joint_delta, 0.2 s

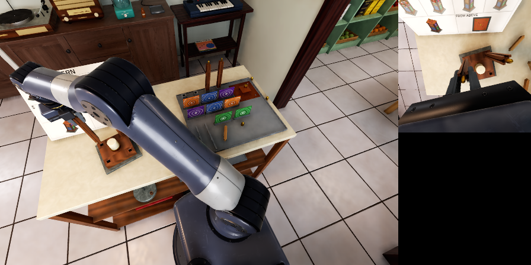R joints -44 53 47 -5 71 30, 531 428 229, 17 5 -98, 26 -97 0, 20. Torso joints 535. Base. Camera 8 132 757, 52 -18 -84, -33 -94 0

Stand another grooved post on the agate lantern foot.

R500501503499497503480 B500500500
